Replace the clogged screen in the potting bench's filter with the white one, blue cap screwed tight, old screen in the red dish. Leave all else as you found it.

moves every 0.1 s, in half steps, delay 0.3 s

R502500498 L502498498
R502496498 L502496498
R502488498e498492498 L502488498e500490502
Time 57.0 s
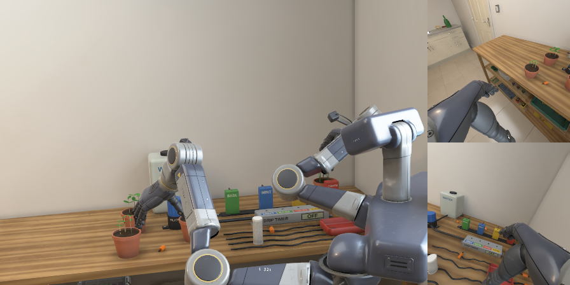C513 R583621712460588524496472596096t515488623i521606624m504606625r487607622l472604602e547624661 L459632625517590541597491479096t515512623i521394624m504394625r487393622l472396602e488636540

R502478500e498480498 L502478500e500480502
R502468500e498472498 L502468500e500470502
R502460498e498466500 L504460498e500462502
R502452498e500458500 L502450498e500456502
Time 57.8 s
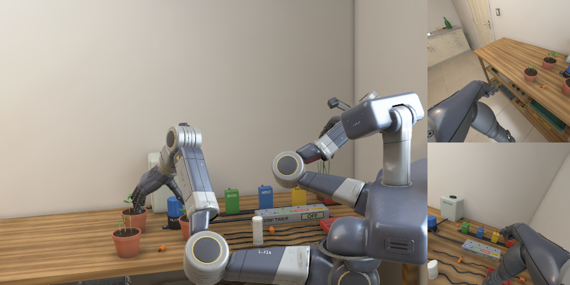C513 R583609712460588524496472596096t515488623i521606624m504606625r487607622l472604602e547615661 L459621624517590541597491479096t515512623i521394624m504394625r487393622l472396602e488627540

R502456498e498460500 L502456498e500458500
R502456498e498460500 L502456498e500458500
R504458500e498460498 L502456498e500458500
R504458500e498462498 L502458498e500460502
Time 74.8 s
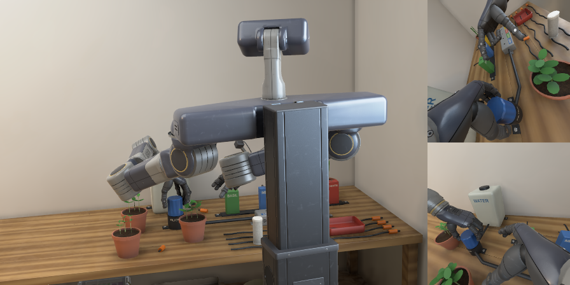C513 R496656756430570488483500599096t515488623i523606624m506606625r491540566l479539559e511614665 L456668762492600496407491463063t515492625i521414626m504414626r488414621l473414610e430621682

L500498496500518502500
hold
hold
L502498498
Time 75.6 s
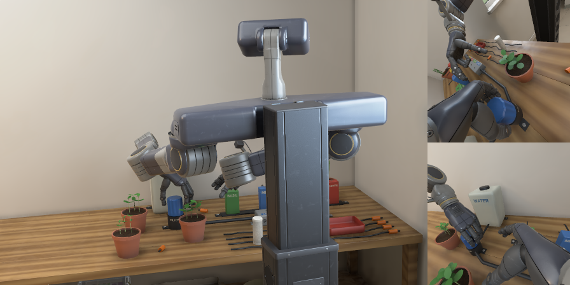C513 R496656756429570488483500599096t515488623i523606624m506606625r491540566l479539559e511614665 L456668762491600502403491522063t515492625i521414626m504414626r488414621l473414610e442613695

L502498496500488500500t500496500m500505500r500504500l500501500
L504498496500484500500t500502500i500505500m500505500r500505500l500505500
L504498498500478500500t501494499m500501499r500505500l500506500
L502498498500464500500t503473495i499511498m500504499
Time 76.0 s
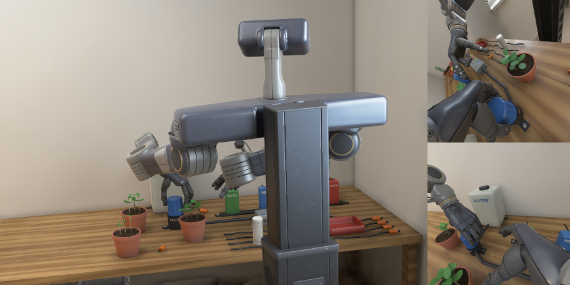C513 R496656756429570488483500599096t515488623i523606624m506606625r491540566l479539559e511614665 L456668762491600502402491518053t515487625i521419626m504419625r488419622l473418609e440612695

L502498500500442500500t504457487i499519496m500508498
L504498500500424500500t505454484i499523494m500511497
L506498500500408502500t504457485i499525494m501514497r500501500e455534434
L506498502500398502500t503462488i499523495m501513497r500503500l500502500
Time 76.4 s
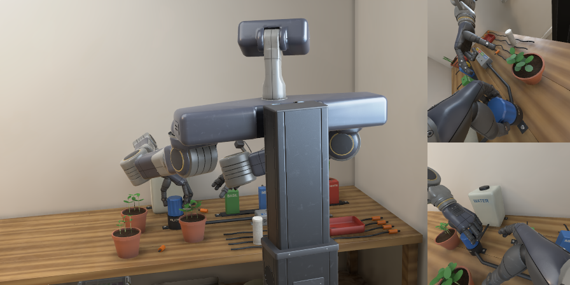C513 R496656756429570488483500599096t515488623i523606624m506606625r491540566l479539559e511614665 L456668762491600500400491499049t515486624i521422626m504421625r488425622l473423609e436616690

L506498502500400500500t503467491i499521496m501511498
L506498502500404500500t502474494i499516497m501509499
L504498502500406500500t501480496i499513498m500507499
L504498502500406500500t501485497i499510498m500506499
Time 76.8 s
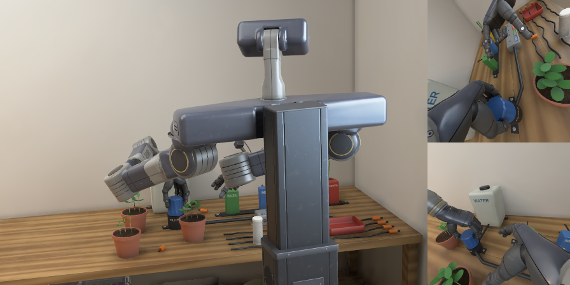C513 R496656755430570488483500599096t515488623i523606624m506606625r491540566l479539559e511614665 L456668762493600494423491437047t515483624i522422626m504421625r488426622l473424609e426623676

L502498502500404500500t501488498i499508499m500505499
L500498502498402502500t502486498
L500498502498396502500t503480497i499511499m501506499
L500498500498390500500t503471493i499516497m501509498
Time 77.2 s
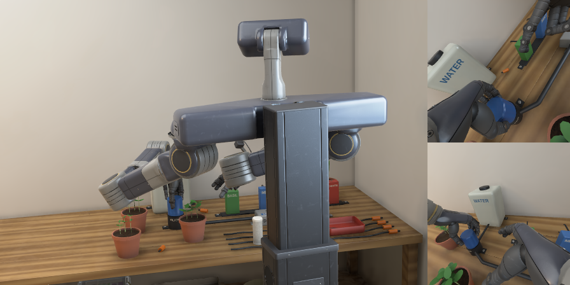C513 R496656756429570488483500599096t515488623i523606624m506606625r491540566l479539559e511614665 L457668763499600491484491402048t514484624i522422625m504421625r488428622l473426609e424627670

L498498500498388500500t503470493e553494564
L498498500498388502500i499517497l500501500
L498498498498386502500t504472493i498516497e569484569
L498498496498386502500t504473494i498515497
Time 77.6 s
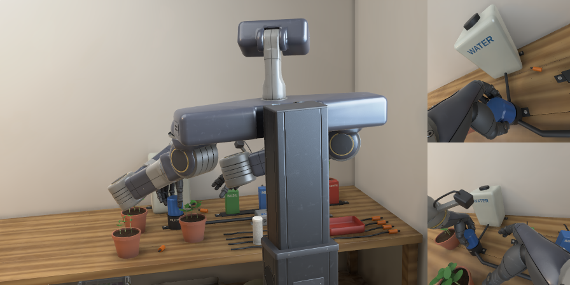C513 R496656756429570488483500599096t515488623i523606624m506606625r491540566l479539559e511614665 L456668763506600493558491419047t514484624i522422626m504421625r488428622l473426609e430629678

L498498496496386500500t505475495i499514498
L498498494496386500500m500508499
L500498494498392500500t504476495i499513498e574456553
L500498494498406500500t504478496i499512498m501507499
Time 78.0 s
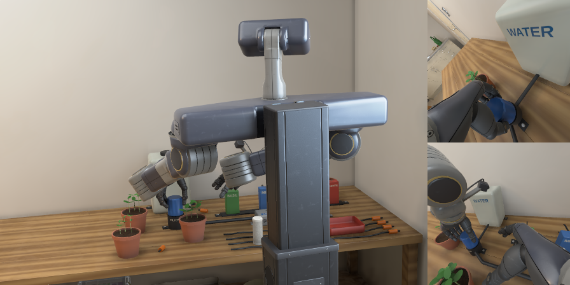C513 R496656756429570488483500599096t515488623i523606624m506606625r491540566l479539559e511614665 L456668764509600501599491491047t514484624i521422625m504421625r488428622l472426609e444626691

L502498492498428498500
L502498492498462498500t505479496
hold
Lt503477496i499513498
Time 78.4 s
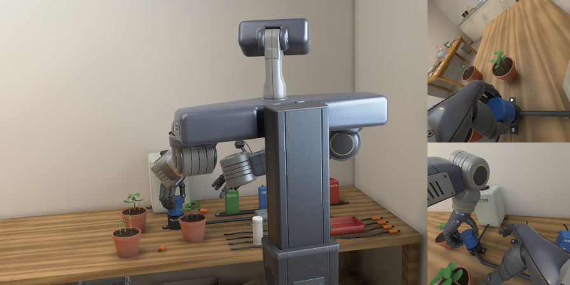C513 R496656756429570488483500599096t515488623i523606624m506606625r491540566l479539559e511614665 L455668764506600507575491565047t514484624i521422625m503421625r488428622l472426609e460619702

L502498496t503476495i499514498m500508498
hold
hold
Lt502475495
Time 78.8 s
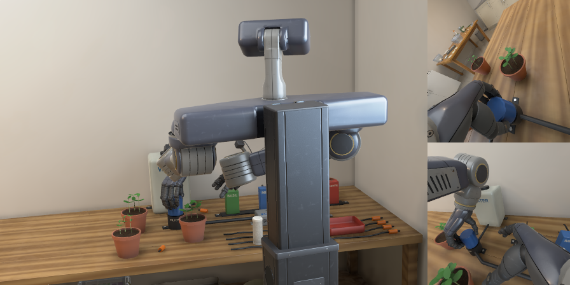C513 R496656756429570488483500599096t515488623i523606624m506606625r491540566l479539559e511614665 L455668763506600507564491577047t515484624i521422626m504421625r488428622l472426609e463616704

hold
L500498494
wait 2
L500498494500504500500t501484498i499509499m501505499
L500498494500510500500t500496500i500502500m500501500
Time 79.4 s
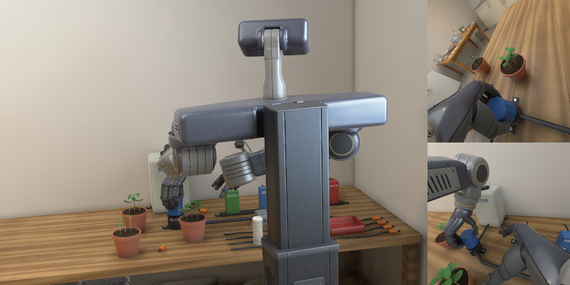C513 R496656756429570488483500599096t515488623i523606624m506606625r491540566l479539559e511614665 L455668763506600507564491577047t516484624i521422626m503421625r488428622l472426609e463616704

L500498496500518500500t500501500i500499500m500499500r500499500l500499500
L502498496500528500500t499502500i500497500m500497500r500497500l500497500e478506491
L502500498502548500500t499502500i500496500m500496500r500496500l500496500
L500500500502570500500t499505500i500495500m500494500r500493500l500493500
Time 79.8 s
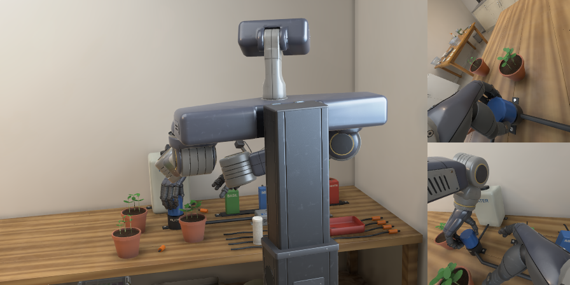C513 R496656756429570488483500599096t515488623i523606624m506606625r491540566l479539559e511614665 L455668763506600506568491573049t516486625i521422626m503421625r488428622l472426609e462617703

L502498500500592500500t499506499i500495500r500488500l501490500
L504498500500606500500e432524455
L506498500500612500500t499501500
L506498500500614500500m501500500l500498500e429512441
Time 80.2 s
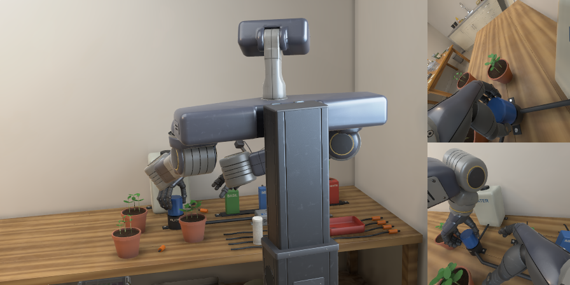C513 R496656756429570488483500599096t515488623i523606624m506606625r491540566l479539559e511614665 L455668763509600504593491537059t516490625i521417626m503416625r488422622l472420609e454621699

L506498500500614500500l499498500
L506498498500614500500t500499500e437504435
L506498498500614500500
L506498496500612498500e454498446
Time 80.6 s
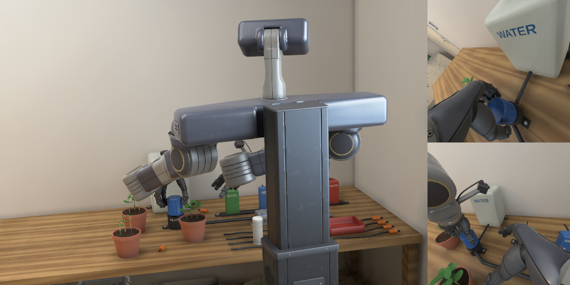C513 R496656756429570488483500599096t515488623i523606624m506606625r491540566l479539559e511614665 L456668763508600496588491453063t515493624i521415626m504414625r488414622l473413609e438626687

L504498496500606498500e462486458
L502496498502598498500
L504496500502592498500e488486491
L504496498502592500500
